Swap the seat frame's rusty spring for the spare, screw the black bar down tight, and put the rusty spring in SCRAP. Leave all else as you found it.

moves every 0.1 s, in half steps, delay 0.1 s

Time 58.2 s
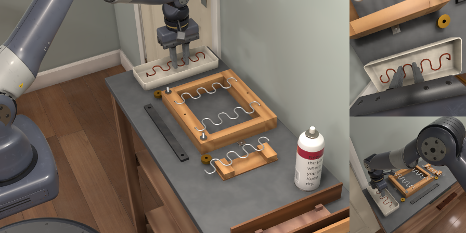C539 R481741603500600500409500458026e429638552

R500510498
R500504498500500500500
hold
hold
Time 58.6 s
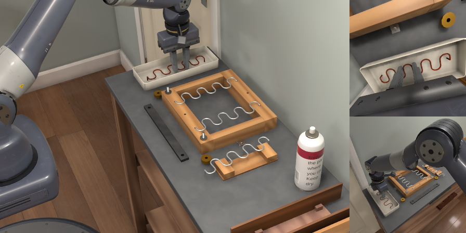C539 R482742603500600500409500458026e430639553

R498498498500500500510
R498498498500500500508
hold
hold
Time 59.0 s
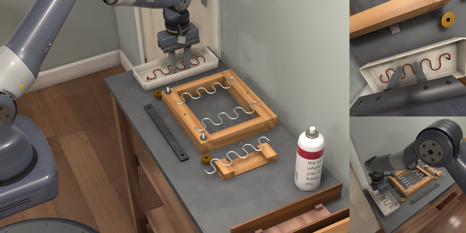C539 R481743603500600500409500458034e430639553

R500494498
R500472498
R501446496
R506426482500498500500
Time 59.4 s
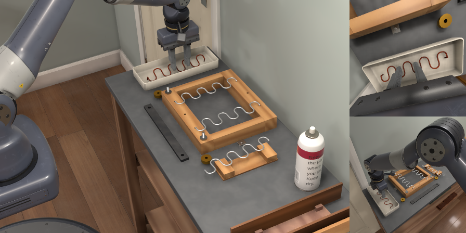C539 R482737602500600500409500458034e428636551

R512424462500496500500
R524446433
R531476413500498500500
R537494401500498500500
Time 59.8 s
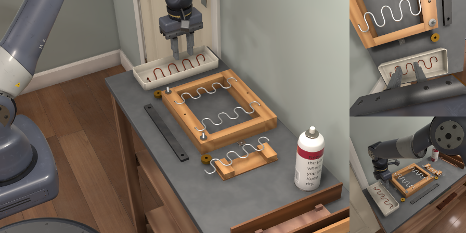C539 R486726590500600500410500456034e428628542

R537498401
R537498401500498500500
R535498402
R535498402498498498500
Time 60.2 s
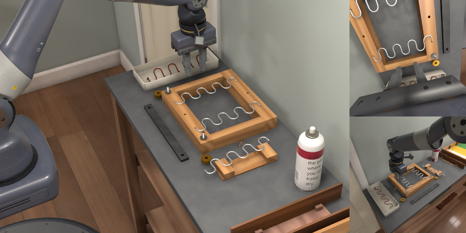C539 R494726568500600501411500455034e431625532

R535498404498496498500
R535498404
R535498402500498500500
R535498402
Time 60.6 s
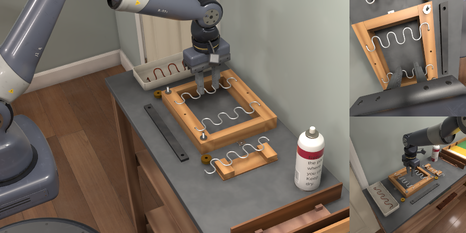C539 R501726550500600500412500453034e433624525

R537498401500498500500
R537500401
R535500402498498498500
R535500404498496498500
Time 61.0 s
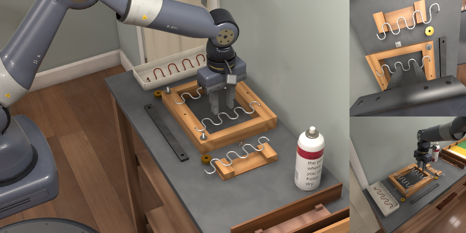C539 R510726526500600500413500451034e438625512

R535504404
R531516413
R525524429
R518526451
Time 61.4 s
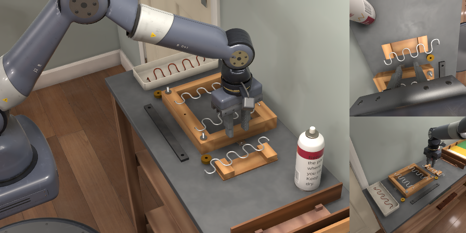C539 R516728509500600500413500450034e442628506

R509520475
R504512489
hold
hold
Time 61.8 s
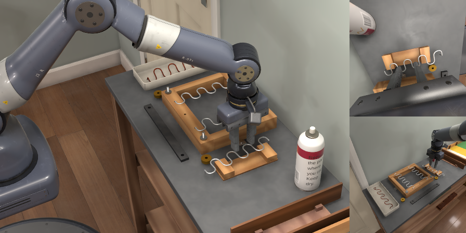C539 R518732504500600500413500450034e445631502

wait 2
R498498500
R498498502
hold
R498498500
hold
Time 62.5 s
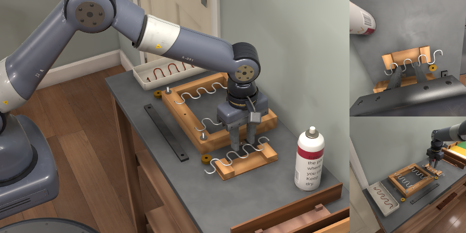C539 R518732505500600500413500450034e445631502

hold
R498512500
R500526500
R500532498
R500528498
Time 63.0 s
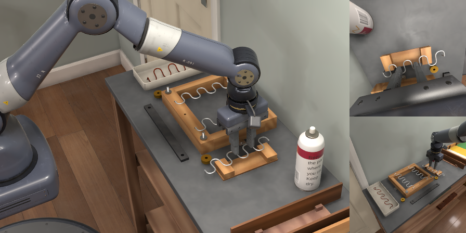C539 R518737504500600500413500450034e447633502

R498522498
R498518500
hold
hold
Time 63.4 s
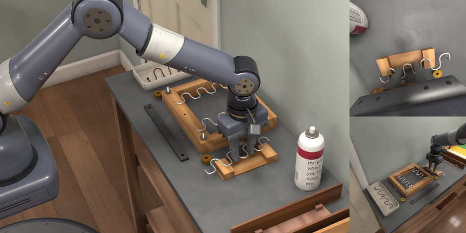C539 R518741504500600500413500450034e448635503

R498498500500500500467
hold
hold
R500498498
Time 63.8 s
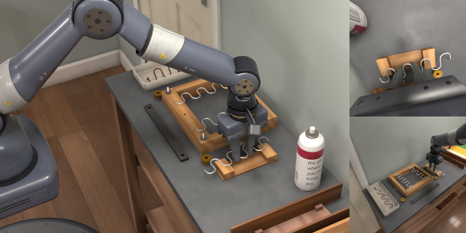C539 R518741505500600500413500450026e448635503

hold
hold
hold
R498470500
R497442503
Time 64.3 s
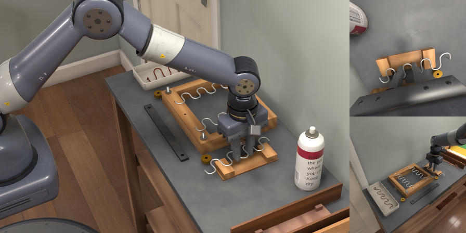C539 R518740504500600500413500450026e447634502

R494424520500504500500
R489426543500506500500
R483452571500506500500
R478484593500504500500
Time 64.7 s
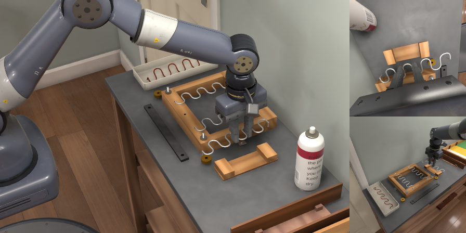C539 R518727509500600500412500452026e443629505

R476498604500504500500
R475500606502504500500
R475500606502504500500
R476502600500506500500
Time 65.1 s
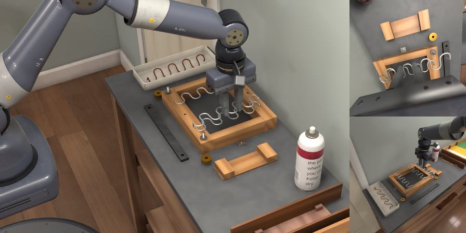C539 R512725533500600500410500456026e439627517

R478514585
R485528561
R492532535502502500500
R496528511
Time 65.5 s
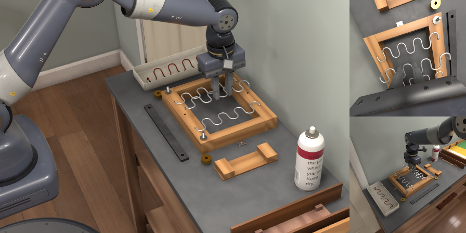C539 R509729550500600499409500458026e439630525

R498516500
hold
hold
R500498498
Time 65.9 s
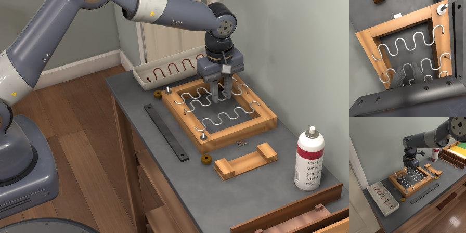C539 R509732551501600500409500459026e440631525

hold
hold
R500498498
R499498496
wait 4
R498502500
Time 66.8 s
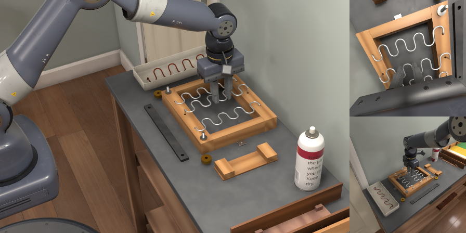C539 R509733550501600500409500459026e440631525

R498506500
R498508500
R498508500
R498508498
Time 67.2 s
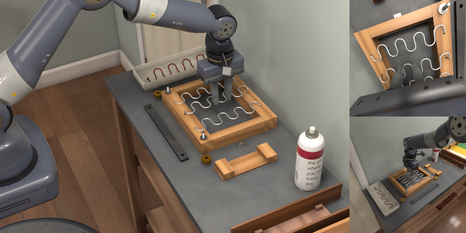C539 R509734551501600500409500459026e441631525

R500506498
R500506498
R498506498
R498508498
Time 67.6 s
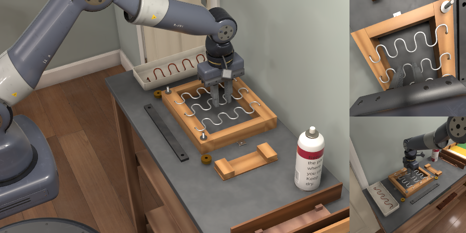C539 R509736550501600500409500459026e441632525

hold
hold
hold
R500500500500500500510
R500500500500500500508
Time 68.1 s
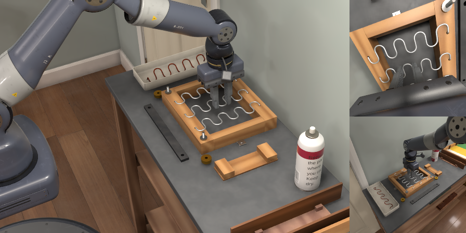C539 R509737550500600500409500459026e442633526

hold
hold
R498486498
R498464498
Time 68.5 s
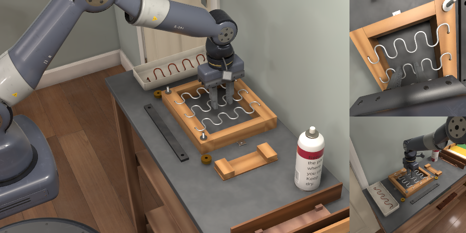C539 R509737551500600500409500459034e441632525

R479456488
R447470475
R422488464
R413498460
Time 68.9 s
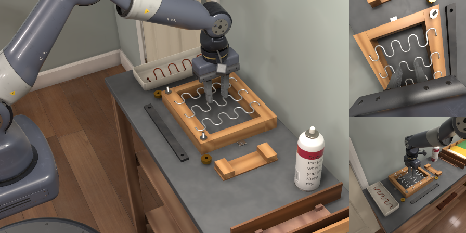C539 R501730547501600500409500459034e433623522

R413500458
R413502458
R419502461
R426502465
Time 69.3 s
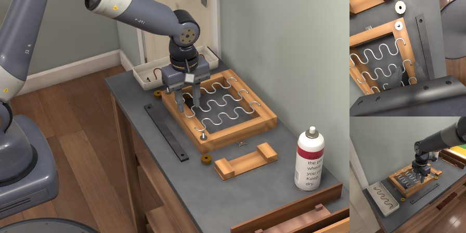C539 R482731539501600500409501459034e422614517

R442502472
R463500482
R479500490
R491500496
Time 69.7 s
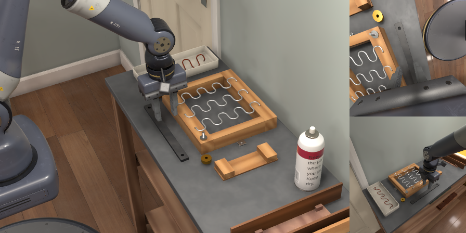C539 R472731534501600500409500458034e417610515

hold
hold
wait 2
R500518500
R500538500
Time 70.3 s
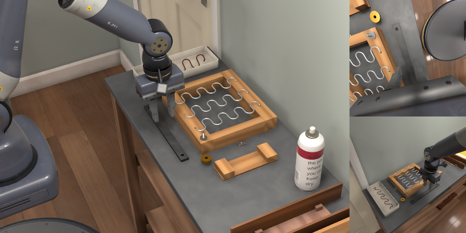C539 R471731533501600500409500458034e418611515

R500548500
R500548500
R500538500
R500524500
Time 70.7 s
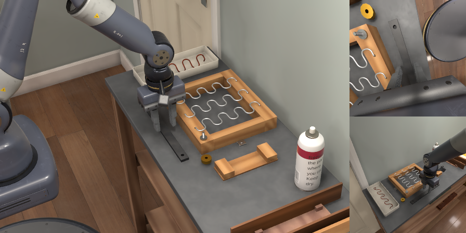C539 R471742534500600500409500458034e425615518

R500510500
hold
R498500498
R498500498500500500467
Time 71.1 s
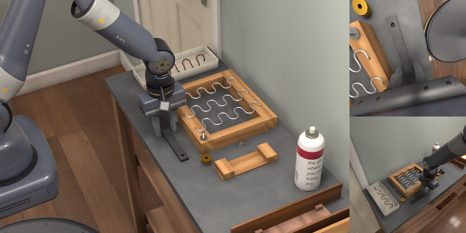C539 R471744534500600500409500458034e426616518

hold
hold
hold
hold
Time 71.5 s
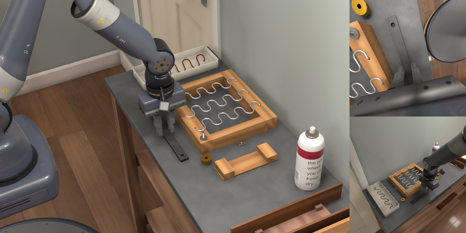C539 R471744534500600500409500458021e426616518

hold
R500472500
R502444500
R511422504
R525418511
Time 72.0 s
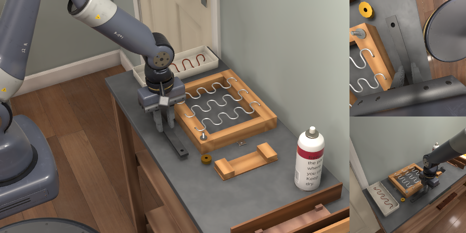C539 R472737534500600500409500458021e419612516

R548444522
R562476529
R550502523
R530512514
